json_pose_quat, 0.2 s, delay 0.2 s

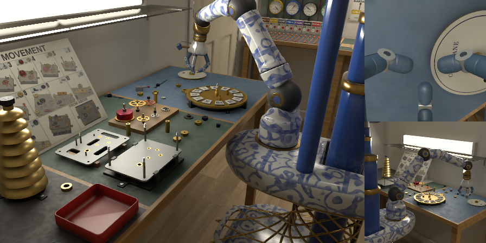R 530 -270 826, 12 1 -99, 19 -98 2, 31, tips 0 -23 132, 20 12 132, -20 12 132. Base. Camera -137 1118 1269, 42 -81 -41, -88 -47 2
{"arm": {"position": [0.530, -0.270, 0.826], "rotation": [0.003, 0.993, 0.098, 0.061], "gripper": 0.031, "thumb": [0.000, -0.023, 0.132], "index": [0.020, 0.012, 0.132], "middle": [-0.020, 0.012, 0.132]}, "base": [0.000, 0.000, 0.000]}

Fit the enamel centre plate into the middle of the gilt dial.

{"arm": {"position": [0.569, -0.327, 0.816], "rotation": [0.020, 0.954, 0.291, 0.071], "gripper": 0.032, "thumb": [0.000, -0.024, 0.132], "index": [0.021, 0.012, 0.132], "middle": [-0.020, 0.012, 0.133]}}
